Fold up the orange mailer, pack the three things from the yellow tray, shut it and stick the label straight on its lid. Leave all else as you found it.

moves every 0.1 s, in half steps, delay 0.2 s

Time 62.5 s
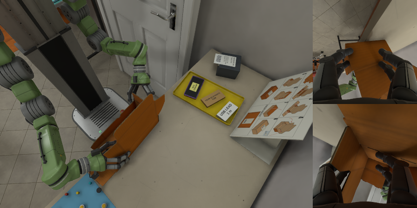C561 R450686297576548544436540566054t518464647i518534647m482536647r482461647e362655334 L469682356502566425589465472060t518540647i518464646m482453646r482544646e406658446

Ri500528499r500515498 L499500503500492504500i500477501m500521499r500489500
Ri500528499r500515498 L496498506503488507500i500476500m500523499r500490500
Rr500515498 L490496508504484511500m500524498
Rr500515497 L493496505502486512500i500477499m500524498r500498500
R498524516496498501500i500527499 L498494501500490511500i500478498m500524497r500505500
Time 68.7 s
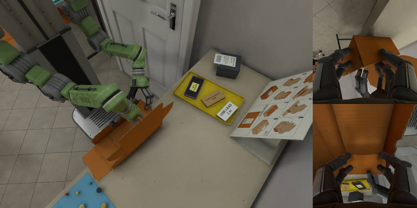C561 R467674333520596518429501571064t518460647i518540647m482540647r482460646e388640351 L467682352503564423589464473068t518542647i518458647m482458647r482541646e406659445

R501508502 L501510504495502504500
R505522502 L504514505486506508500r500498500
R508528503 L504516505478508509500t500499500m500502500
R508524503 L506518504472510511500r500499501
R504520505 L506518504468512512500t499500501
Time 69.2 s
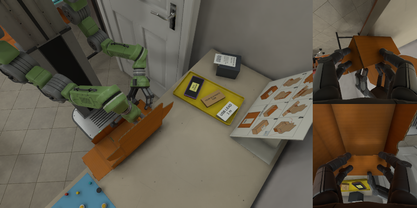C561 R468678333520596519429501571064t518460647i518540647m482540647r482460646e388642351 L468683352497556417589464473067t519542646i518458647m482459646r482541646e406660446

R501516504 L506518504466514513500
R505524507 L505514502472512511500t499499501m500501501
R511536511m500501500 L504514500480508510500
R515540516 L504512499488504507500i500502500m500500501r500500499
R517536517m500501500 L501510497t499498501m500499500r500501499
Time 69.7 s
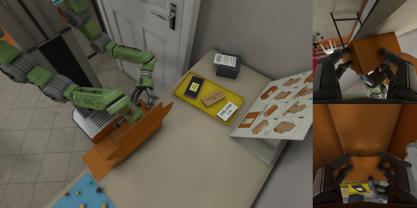C561 R469683335521596519429501571064t518460647i518540647m482539646r482460646e388644352 L469684352485533407589464473070t519543646i518456647m482459647r482540648e409663444

R517526517 L497506499i500503499r500501498
R515514516 L497502497r500500498
R517508521 L494500496t499495500i500504500m500504500r500496499
R518508525 L492500495t499491500i500508500m500510499r500489499
R522506528r500501501 L488500492t498488500i500508500m500510499r500488499
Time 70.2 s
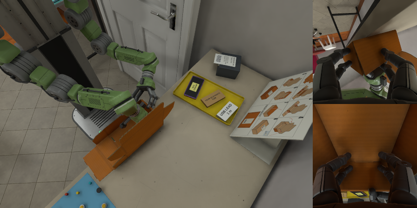C561 R473689338520596518430502571064t518460647i518540647m482540646r482459646e390644353 L470684353485530406590464475073t520548647i518459646m482459647r482544647e409663444

R522506528m500500501 L487502488t498488500i500506500r500489499
R516506526r500502502
R512506519
R507502512m500501501r500503501 L487508490
L490512491
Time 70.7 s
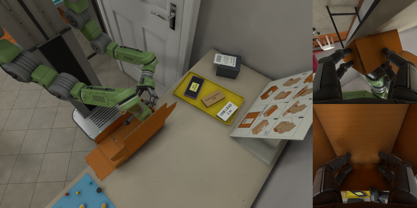C561 R476690341520596518430502571064t518460647i518540647m482540646r482459647e392643355 L470684352486529405590465476071t521548646i518461646m482464646r482542646e408663445

L490518491
Rm500501501r500503500 L490524491
R506502510r500504500 L491524493
R505500507m500502501r500505500 L491524493
R498500501m500503501 L493520494
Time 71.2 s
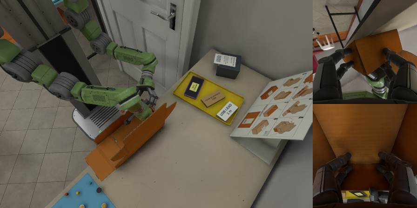C561 R476690341520596518430501571063t518460647i518539647m482538647r482458647e392643355 L470684352487528405590463476072t520549646i518461646m482465646r482542646e409663444

R491498493i500501500r500506500 L494514496
R481484484 L495512498
R479464478 L496510500
R486436486m500500499r500499499
R494418500m500499499r500497499 Lt498491500i500504500m500501500r500494500
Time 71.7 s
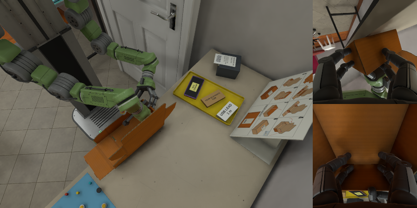C561 R473686339521596518429502571064t518460647i518540647m482541648r482463647e390643354 L470684352485529405589463475071t520547646i518460647m482465646r482541646e410663444

R502432516 Lt498492500i500503500r500495500
R506462528 Li500502500m500499500r500496500
R506484521r500499500 Lt498493500
hold
Lt499491500i500504500m500502500r500494500
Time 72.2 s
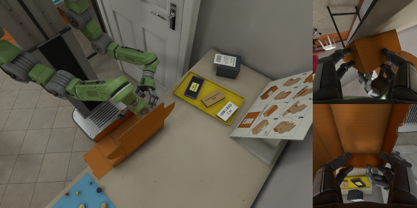C561 R474673342521596518429502571064t518460647i518540647m482540647r482460646e392638354 L470684352484529406589463474071t520547646i518460647m482465646r482541647e410663444

Li500505500r500493499
Lt499490500i500506500m500503500
Li500505500
Lt498491500i500504500m500501500r500495500
Lt498492500i500503500
Lt498493500i500502500m500499500r500496500
R497498497
Lt499492500i500503500
R497500499 Lt499491500i500504500m500502500r500494499
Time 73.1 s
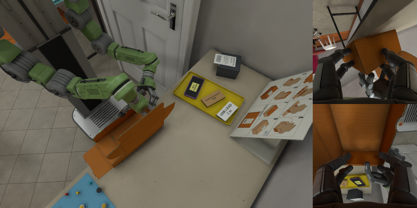C561 R474673342520596518429501571064t518460647i518540647m482540647r482460646e392638354 L470684352484529406589463474071t520547646i518459647m482465646r482541647e410663444

R500502500 Lt499492500m500501500r500495499
R509504501500504500500 Lt499494500i500501500m500498500r500498500
R513508501500506500500 Lt499497500i500498500m500493500r500502500
R511518502500504500500 Lt499498500i500496500m500491500r500504500
R504524500500502500500 Li500496500m500492500r500504500
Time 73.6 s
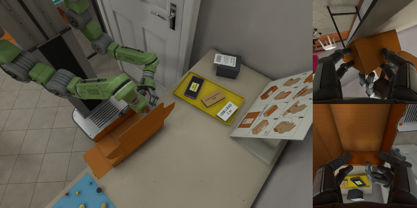C561 R476673342521596518431501572064t518460647i518540647m482540647r482460646e393637354 L470684352484529406589463474071t520547646i518459647m482464646r482541647e410663444

R500526500500502500500 L496508500t498497501
R497536499 L499500503t498495501r500502500
R498544501 L505490509t498493501r500502500
R496548501r500498501 L511482511t499494500i500504500m500504500r500497500
Rm500496503r500497502 L510480509t499492499i500511499m500511499r500489499
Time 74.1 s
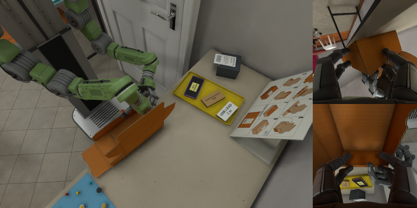C561 R477676342523596519432502573064t518460647i518540647m482543645r482462645e394638354 L470684353484529406590464474078t519549647i518455647m482455646r482545647e410663444

R492538501 L510486505t500499500i500499500m500499500r500499500
R492516501m500495504r500496503 Lt500502500r500503500
R494498500 Lr500506500
R496486500 Li500497500m500497500
R495478498m500497501r500497501
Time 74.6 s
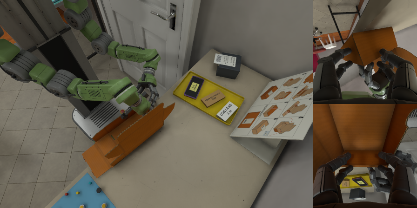C561 R477675342522596519432501573064t518460647i518540647m482540647r482460647e393638354 L472681355483529406590465473072t518544647i518456647m482456646r482544647e411662443

R494480500m500500499r500500499
Rm500502499r500502499 L495496504500500500500
L496498501
hold
Rm500501499
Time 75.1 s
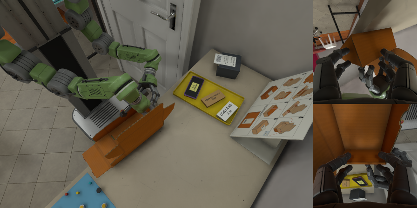C561 R476672342521596518432501573064t518460647i518540647m482539647r482459647e394637354 L472680355483529406590465473074t518545647i518455647m482455646r482545646e411662444

R497500497 L498500501t500498500i500502500m500502500r500498500
R481494484501500497500 L505496507505506502500i500503500m500503500r500497500
R462490463503502497500 L512490515511512506500t500487499i500518498m500518498r500482498
R443486443504502494500 L522482519517518511500t500497500i500503500m500504500r500497500
R429484429506504493500 L528482521524524512500t500489499i500514499m500514499r500486499
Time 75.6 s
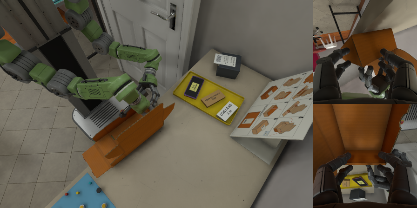C561 R474672339522596518432501573064t518460647i518540647m482540646r482460647e391638353 L473680356480531407590467470070t518543647i518457646m482457646r482543646e415661442

R423486435507512495500 L533480524527526513500t500503501i500494501m500494501r500506501
R421492451504522499500 L535478523526524511500t500503500
R419496467502532499500 L526476507527520504500
R418496476500536500500e441530514 L516478485531516497500
R418496478501538502500e443526518 L507478467532512490500e530478478
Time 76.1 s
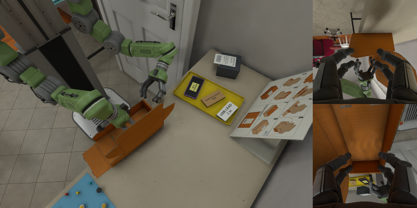C561 R453669323530594518445501584064t518460647i518540647m482540646r482460647e375642350 L481675362456548424582488445062t518539646i518461647m482461647r482539647e436652435

R418498478501538502500e471510509 L502476454533510485500e531458453
R418500478501538502500e444512522 L499476449535510484500e518468469
R419502480500538500500 L500476451534510482500
R420500482500538500500 L496480452533510481500
R421498484501538502500 L491482456531506479500
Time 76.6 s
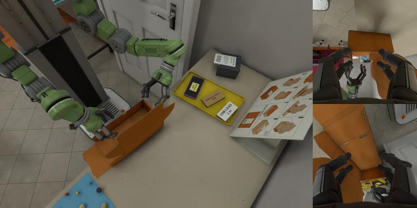C561 R431668317534594506478501598064t518460647i518540647m482540646r482460647e359648356 L483670351457574448575497434064t518540646i518460647m482460647r482540647e445643422

R419510480500534500500 L481492462530502478500
R418526476500528496500e474514516 L474498467529502476500e480474459
R440550483501520485500e451548539 L471500469527500475500e487480477
R469572493497514475500 L469502471526500473500
R495568491496504474500 L468502472528500472500
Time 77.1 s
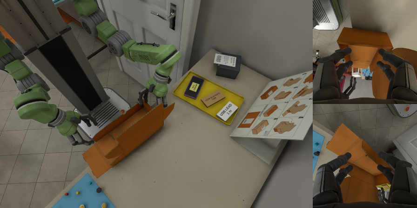C561 R412674311540592497506501600064t518460647i518540647m482540646r482460647e345655365 L479669341474592472573500432064t518540646i518460647m482460647r482540647e442635410

R511550483498494473500 L469502469528500474500
R518532469498486477500 L475526473524500480500
R522514457498480484500e506504487 L483548479517500483500e480512476
R518502463500482489500e521500460 L490572487511500489500e487508490
R511498479500490494500 L496586495504500494500
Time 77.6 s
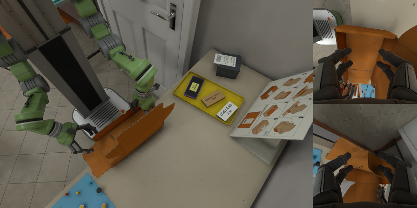C561 R414686306558582498502501600064t518460647i518540647m482540646r482460647e342662368 L472673335493600493573501432064t518540646i518460647m482460647r482540647e435634400

R503498492499496496500 L498578501
L499556503499500498500
L499538503
L499530503
L497528503
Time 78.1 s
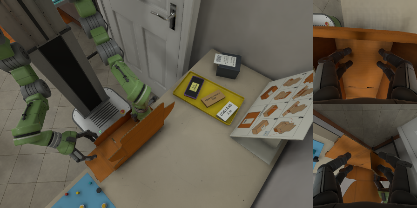C561 R416686301562579502494502600064t518460647i518540647m482541646r482460647e343662364 L472691333497600498573500432064t518540646i518460646m482460647r482540647e434639399

hold
hold
Lt500500501i500502502e495534510
hold
Li500503503
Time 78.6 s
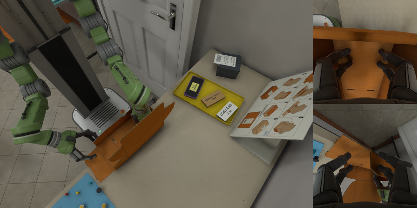C561 R416686301562579502495502600064t518460647i518540647m482541646r482460647e343662364 L472692333498600498573500432065t518539646i518458645m482459646r482539646e434639399

Lt500501501
Li500504503
R504500500
R506500500
Lt500502500i500504502
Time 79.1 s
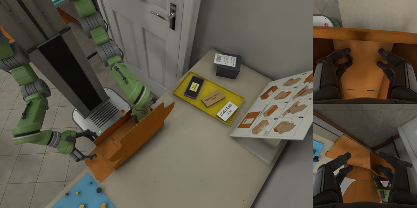C561 R416685302562579502495502600064t518460647i518540647m482541646r482460647e343662364 L472692333499600499573500432065t518539647i518458646m482460647r482540647e434640398

Li500505502
hold
hold
R509502496500492496500 L498528505
R516502492503482490500 Li500505502
R523504487503474486500
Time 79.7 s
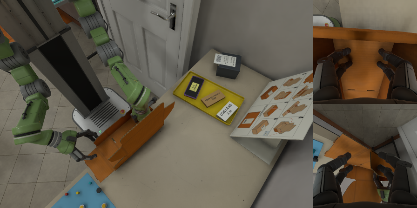C561 R417685301563578503492502600064t518460647i518540647m482541646r482460647e344662363 L472691333498600499573500432065t518540647i518459646m482460647r482540647e434639398

R529504487503470481500 Li500505502
R535502486505468481500 Li500506502
R540502487505468481500m500499501
R543502490506468483500
R546502493505468485500m500498501
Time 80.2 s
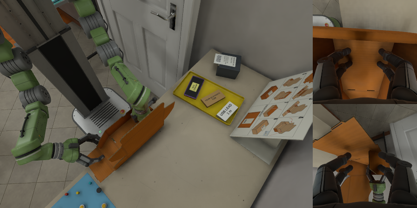C561 R426686298571565528462501592064t518460647i518540647m482542647r482460647e349661350 L472692333498600499573500432065t518540647i518459646m482460647r482540646e434639398

R549502500506468487500m500497500
R553502509507466491500
R557502525504468494500
R556502534501472497500m500497500 Li500507502
R528502521500480500500
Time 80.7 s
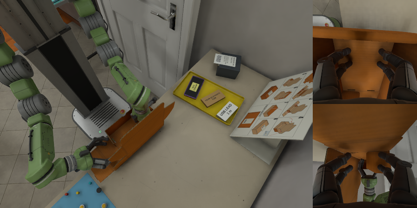C561 R438686301565556551437502578064t518460647i518540647m482540647r482460647e360654336 L472692333498600499573501432065t518540647i518459646m482460647r482540646e434639398

R494502496500490500500m500499500
R458502465
R434502440500502500500m500501500 Li500508502
R432502424500508500500m500502500
R447502420500514500500m500502500
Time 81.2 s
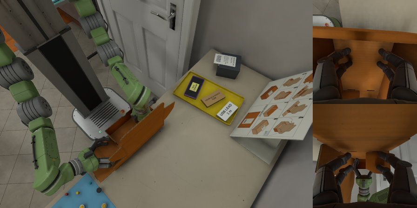C561 R433686297560556557430502572064t518460647i518540647m482538647r482460647e361650329 L472691333498600499573501432065t518540647i518459646m482460647r482540646e434639398

R491500422499514503500m500502500 Li500508502
R535500435499510503500
R558502479 Li500508502r500499501
R561502524
R534502543498492501500 Lt501502500i500509502
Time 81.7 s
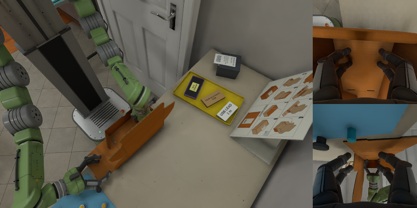C561 R435687281565555552437501577064t518460647i518540647m482540647r482460647e362643318 L472691332498600499573501432065t518540647i518458647m482460647r482540647e434639398

R501498542498480501500 Li500510502
R483498539500470500500
R480498536500468500500 Lt500499500
R490498547500480500500 Lt499499500
R505500558500496500500 Li500510501
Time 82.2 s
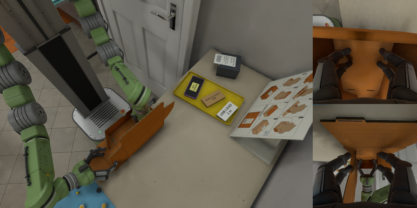C561 R433686291554556563423502564064t518460647i518540647m482540647r482458647e365643320 L472691332498600499573501432067t519541647i518459647m482460647r482540647e434639398

R529502557500510500500r500503499 Li500511501r500501500
R551504553502516499500
R560504554502512499500r500502500 Li500511501
R562502555500508500500 Lt500499500
R561500558
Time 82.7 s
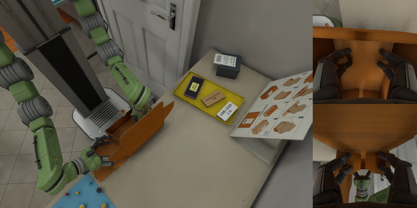C561 R442687305558556559427502569064t518460647i518540647m482540647r482461646e364651333 L472691333498600499573501432065t518541647i518459647m482460647r482541647e434639398

R559500558500504500500m500501500 Li500511501
R551500549r500499500
R537502535m500502500 Lt500499500
R514500514500502500500r500498500 Lr500499500
R492500490m500501500
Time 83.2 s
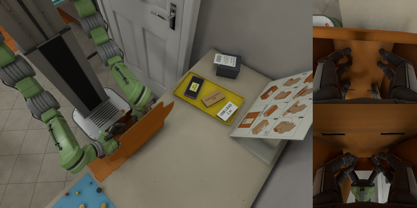C561 R456687319559556558429502571064t518460647i518540647m482540647r482461646e368654340 L472691333498600499573501432065t518541647i518459647m482460647r482541647e434639398

R461500461
R437500437
R423502423 Lt500498500i500512500
R421504419r500496500
R425498424502502499500r500498500
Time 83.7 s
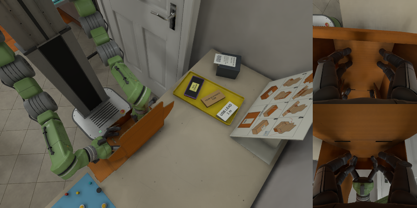C561 R444686308560556557430503571064t518460647i518540647m482540647r482461646e364653336 L472691333498600499573501432065t518541647i518460646m482460647r482540646e434639398

R432496436499504498500 Li500512501
R447496463496514495500
R463500489494524490500 Lr500500501
R474502504492530486500
R480502508493532483500 Li500513501
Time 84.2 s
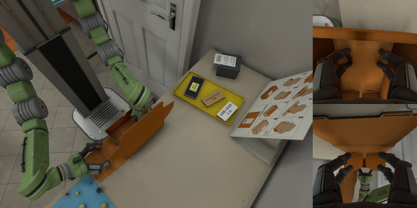C561 R428685294568554549438507578064t518460647i518540647m482540647r482460646e355654334 L472692333498600499573501432065t518540646i518459646m482460647r482540646e434639398

R481504507493534481500
R481504505492532484500
R471504509494528485500 Li500513501
R458506514495522487500
R433510522497514493500
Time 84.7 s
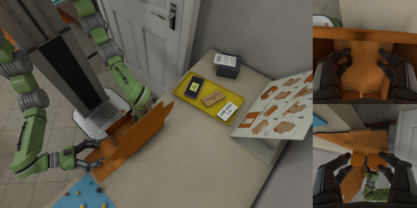C561 R420686296588544520468522592064t518460647i518540647m482540647r482460646e344664354 L472691333498600499573501432064t518540647i518459646m482460647r482540647e434639398

R415510529
R419508529 Lt501499500i500513501
R437508525
R466508513
R491504504
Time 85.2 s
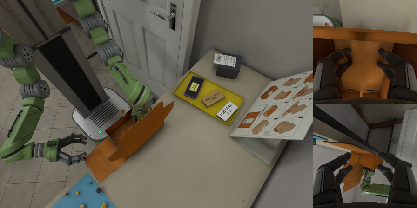C561 R401687302590542515473524593064t518460647i518540647m482540647r482460646e339665369 L472691333498600499573501432063t519539647i518460646m482460647r482541647e434640398

Lt499500500
R504502499
Lt499501500
hold
Lr500499500
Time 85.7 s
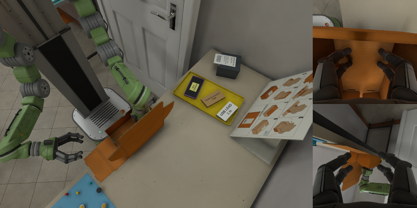C561 R400688302589542516472523593064t518460647i518540647m482540647r482460646e339665369 L472691333498600499573501432064t518540646i518460646m482460647r482541647e434639398

R504502499
hold
Lt500501500
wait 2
R490518508
R476538516500498500500
R478564515 Lr500498500
R490580508
R506574493 Lt500502501
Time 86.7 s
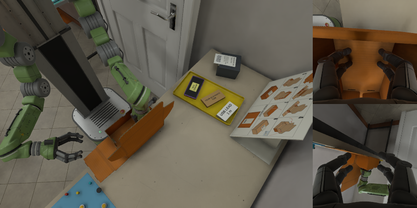C561 R396695305589542517471523593064t518460647i518540647m482540647r482460646e339666371 L472692333498600499573501432064t518540646i518460646m482460647r482541646e434639398

R520554479 Li500512502
R531528471
R536506467
R533482474 Li500511501r500501500
R525464488 Lr500501500
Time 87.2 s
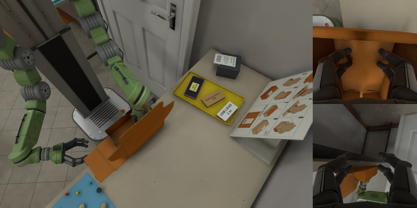C561 R400707301589541518471523593064t518460647i518540647m482540647r482460646e339668364 L472691333498600499573501432063t518540647i518461647m482460647r482539646e434639398

R525452503
R527446515
R533446519r500501500 Lt501502500i500510501
R538450520
R543452517
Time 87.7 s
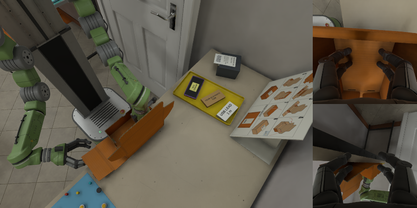C561 R407696300589542517472523593064t518460647i518540647m482540647r482459646e340666366 L472691333498600499573501432063t518540647i518461647m482460647r482540646e434639398

R548454518 Lt500501500
R548460520
R549462522 Li500509501
R542470520
R533478517
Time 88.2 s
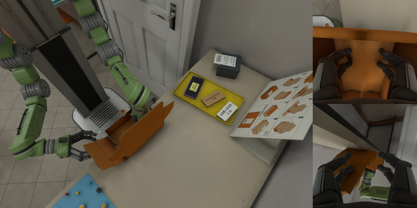C561 R420682306589542517472523593064t518460647i518540647m482540647r482460646e340665368 L472691333498600499573501432064t519540647i518461647m482460647r482540646e434639398

R519490510r500499501
hold
Li500509501
Lt499501500r500501501
R504502500
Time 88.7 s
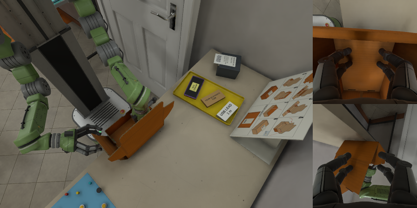C561 R424679309589542517472523593064t518460647i518540647m482540647r482460647e340665368 L472691333498600499573501432064t519540647i518460647m482460647r482540646e434639398

R510500505494500500500 Li500508501
R519496510485502499500r500501500
R525490516480506504500
R530486523479508512500r500501499 Lr500502500
R530486527483510522500 Lt500500501
